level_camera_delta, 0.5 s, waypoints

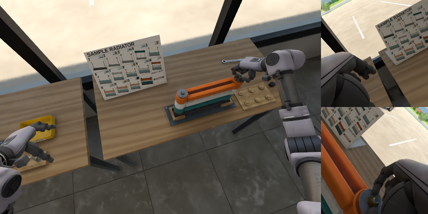R 394 634 470, 2 100 -1, -65 1 76, 11, tips 15 28 108, 22 64 109, 5 43 74, -11 40 66, -27 38 59. L -382 538 123, 19 98 6, 30 0 -95, 96, tips 15 12 123, 26 -105 124, 5 -106 125, -16 -106 122, -40 -102 103. Base. Head -17 64. Camera 874, 0 90 44, 100 0 0

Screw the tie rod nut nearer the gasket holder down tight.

R497500501500448502501t500500500i500500501m500501499r500500500l500500500 L500500500 B500500500 E500500
